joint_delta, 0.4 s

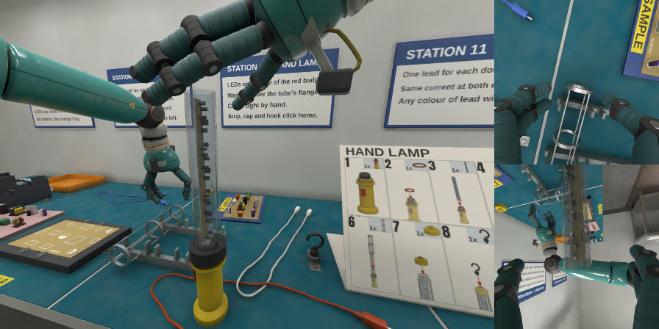R joints 83 59 -54 129 67 -47 -54, 427 42 324, 40 77 -50, -89 46 1, 126, tips 0 -76 145, 12 74 147, -12 74 147. L joints 91 39 -84 46 -86 65 -66, 683 211 92, 25 -6 -97, -5 -100 4, 63, tips 0 41 146, 12 -39 146, -12 -39 146. Torso joints 477. Base. Camera 201 -1 284, 98 -1 -20, -1 -100 0

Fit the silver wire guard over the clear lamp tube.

Rt500501501i500499500m500500500 L466470496471492463485500t500500499i500500500m500500500 B500500500
